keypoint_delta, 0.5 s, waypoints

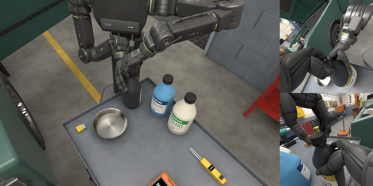R 3 583 547, 68 56 -47, -56 0 -83, 74, tips 13 2 106, 18 89 104, 4 90 106, -10 87 103, -23 83 88. L 0 507 543, 1 100 0, 100 -1 4, 28, tips 18 -20 104, 18 -61 105, 2 -60 105, -10 -55 102, -23 -57 92. Camera 1544, 5 77 64, 100 -7 0

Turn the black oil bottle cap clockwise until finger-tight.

R501502499492500489510500513t497538496i499476504m501482501r501490501l500501499 L499500497483500491516499512t496461481i499525492m501512496r500500500l500500500
